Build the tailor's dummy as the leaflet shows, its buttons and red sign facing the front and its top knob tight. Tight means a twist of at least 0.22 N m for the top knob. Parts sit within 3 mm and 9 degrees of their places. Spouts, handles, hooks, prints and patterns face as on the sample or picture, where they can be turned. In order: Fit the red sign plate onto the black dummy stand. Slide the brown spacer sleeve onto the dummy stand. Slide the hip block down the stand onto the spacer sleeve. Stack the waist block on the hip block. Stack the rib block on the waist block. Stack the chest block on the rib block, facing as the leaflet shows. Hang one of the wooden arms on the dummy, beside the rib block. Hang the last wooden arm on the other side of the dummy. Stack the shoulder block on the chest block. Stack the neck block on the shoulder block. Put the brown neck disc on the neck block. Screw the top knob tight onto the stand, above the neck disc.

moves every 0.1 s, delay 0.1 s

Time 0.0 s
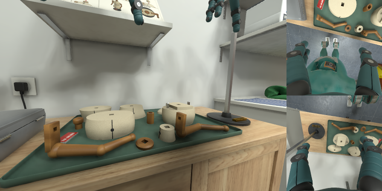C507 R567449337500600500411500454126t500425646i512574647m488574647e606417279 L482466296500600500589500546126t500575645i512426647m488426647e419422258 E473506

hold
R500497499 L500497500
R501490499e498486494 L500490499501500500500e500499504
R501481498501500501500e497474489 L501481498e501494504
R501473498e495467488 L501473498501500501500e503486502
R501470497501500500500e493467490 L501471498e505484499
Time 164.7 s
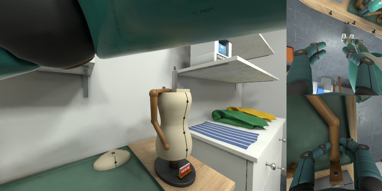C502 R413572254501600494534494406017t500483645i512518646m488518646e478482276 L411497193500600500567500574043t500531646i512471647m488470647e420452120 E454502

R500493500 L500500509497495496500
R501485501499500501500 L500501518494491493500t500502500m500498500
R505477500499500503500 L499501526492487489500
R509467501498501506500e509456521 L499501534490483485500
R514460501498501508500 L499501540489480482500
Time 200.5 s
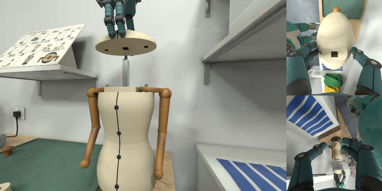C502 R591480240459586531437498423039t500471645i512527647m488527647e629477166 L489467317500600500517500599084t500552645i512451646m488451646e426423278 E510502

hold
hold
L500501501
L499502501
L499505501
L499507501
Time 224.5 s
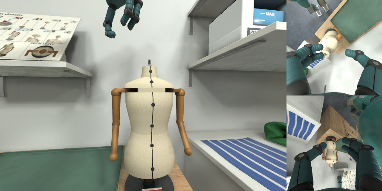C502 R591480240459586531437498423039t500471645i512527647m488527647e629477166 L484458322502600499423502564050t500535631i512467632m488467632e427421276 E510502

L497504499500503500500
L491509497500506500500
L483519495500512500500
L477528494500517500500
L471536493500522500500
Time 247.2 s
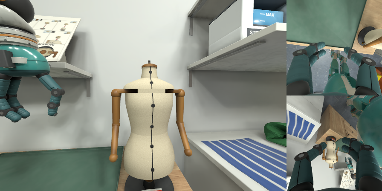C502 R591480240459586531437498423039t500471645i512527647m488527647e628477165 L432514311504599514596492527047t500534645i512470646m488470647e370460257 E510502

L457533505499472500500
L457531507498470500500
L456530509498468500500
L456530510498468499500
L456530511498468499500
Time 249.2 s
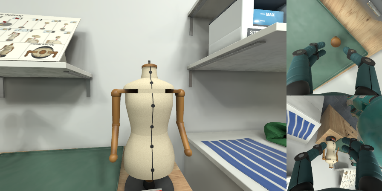C502 R591481240459586531437498423039t500471645i512527647m488527647e628477165 L342560333501600501427500569045t500532646i512469646m488469646e374484267 E510502

hold
hold
L500501500500500500500
hold
hold
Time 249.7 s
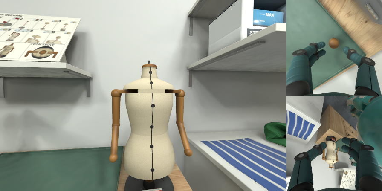C502 R591481240459586531437498423039t500471645i512527647m488527647e628477165 L341561333500600501426499568045t500532646i512469646m488469646e375485268 E510502

hold
hold
L500500499
L499500497
hold
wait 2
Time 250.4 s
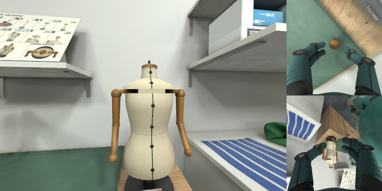C502 R591481240459586531437498423039t500471645i512527647m488527647e629477165 L341561333500600501426499568045t500532646i512469646m488469646e374484267 E510502

L500502499500499500500
L500506499499497500500
L500511499499496500500
L500516500499496501500
L500517500499497501500
L500514500
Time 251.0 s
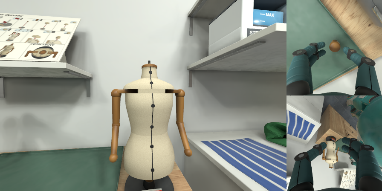C502 R591481240459586531437498423039t500471645i512527647m488527647e628477165 L341565332500600500423500564045t500532646i512469646m488469646e375487268 E510502

L500509500
L500505500
hold
hold
hold
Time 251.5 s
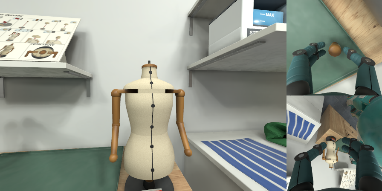C502 R591481240459586531437498423039t500471645i512527647m488527647e628477165 L341570332500600500422500563045t500532646i512469646m488469646e377490270 E510502

Lt500495500i500505500m500505500
hold
Lt500495500m500505500
Lt500495500i500505500m500505500
Lt500495500i500504500m500505500
Lt500495500i500505500m500505500
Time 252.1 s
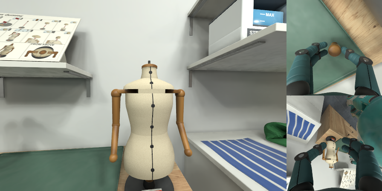C502 R591481240459586531437498423039t500471645i512527647m488527647e628477165 L341570332500600500422500563033t500525646i512475646m488476646e377490270 E510502

Lt500495500i500504500m500505500
Lt500500499i500504500m500499500
Lt500501500i500504500
Li500504501
Li500505500m500501500
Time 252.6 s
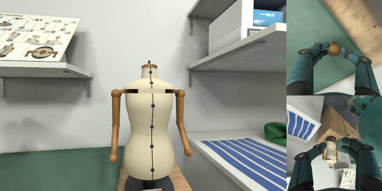C502 R591481240459586531437498423039t500471645i512527647m488527647e628477165 L341570332500600500422500563028t500524646i512481646m488477647e377490270 E510502

Li500505500
Lt500494498i500504498m500504499
Lt500485495i500509496m500510497
Lt500483494i500510496m500511496
Lt500482493i500512495m500514495
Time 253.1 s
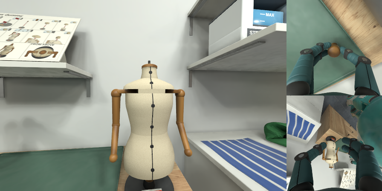C502 R591481240459586531437498423039t500471645i512527647m488527647e628477165 L341570332500600500422500563023t500522645i512485646m488478646e377490270 E510502

Lt500481492i500514494m500517494
Lt500479491i500515494m500518494
hold
Lt500479491m500519493
Lt500478491
L500498500t500478490i500515494m500520493
L500495500t500477489m500521492
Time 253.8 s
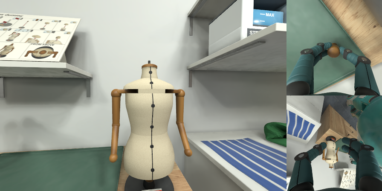C502 R591481240459586531437498423039t500471645i512527647m488527647e628477165 L341570332500600500422500563021t500520645i512486645m488478646e377490270 E510502

L501492498i500516493
L504489492t500476489m500522491
L509488484i500517493
L516489476t500475489m500523491
L522489470t500475487i500518492m500524490
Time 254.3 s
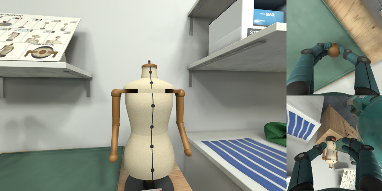C502 R591481240459586531437498423039t500471645i512527647m488527647e628477165 L343565329499600500422500563020t500520644i512487645m488478646e371483263 E510502

L530486467t500473486i500519491m500525489
L536481468t500472486m500526489
L539473473
L539467479
L538463482
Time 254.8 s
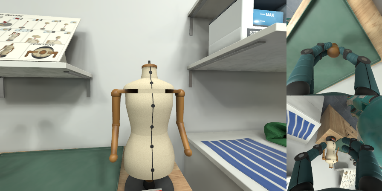C502 R591481240459586531437498423039t500471645i512527647m488527647e629477165 L359556313499600500422499563020t500519644i512487645m488478646e363466245 E510502

L538460484
L536459485
L534461485
L530465486
L524471488
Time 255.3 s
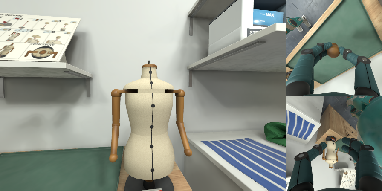C502 R591481240459586531437498423039t500471645i512527647m488527647e628477165 L380533303499600500422499563020t500519644i512487645m488478646e363454232 E510502

L516480492
L509489495
L504496498
hold
hold
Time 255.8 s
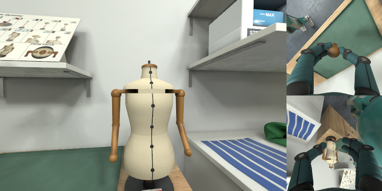C502 R591481240459586531437498423039t500471645i512527647m488527647e628477165 L386526300500600500422500563020t500519644i512487645m488478646e363452230 E510502

hold
hold
L501499502
hold
hold
Li500519492m500527488
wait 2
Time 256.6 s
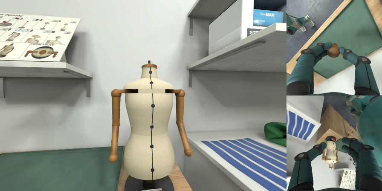C502 R591481240459586531437498423039t500471645i512527647m488527647e628477165 L386526301500600500422500563020t500520644i512487645m488478646e363453231 E510502

B501497500
B503490499
B506482498
B508475498
B509471498
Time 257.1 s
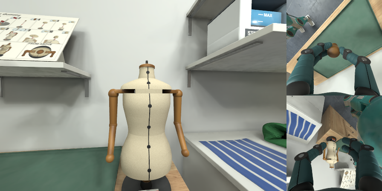C502 R591480240460586531437498423039t500471645i512527647m488527647e629477165 L386526301500600500422500563020t500520644i512487645m488478646e364453231 E510502

B509471498
B509474498
B507480499
B504489499
hold
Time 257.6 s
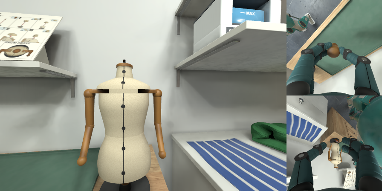C502 R592481240459586531437498423039t500471645i512527647m488527647e628477165 L386525301500600500422500563020t500520644i512487645m488478646e363453230 E510502

hold
hold
hold
hold
hold
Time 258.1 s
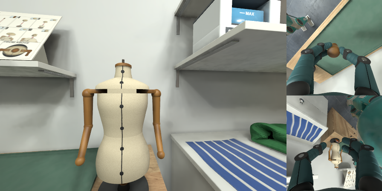C502 R591480240459586531437498423039t500471645i512527647m488527647e629477165 L386526301500600500422500563020t500520644i512487645m488478646e364453231 E510502

hold
hold
hold
hold
R499499501499503498500t500493500i500508500m500508500 L505494500501499500500
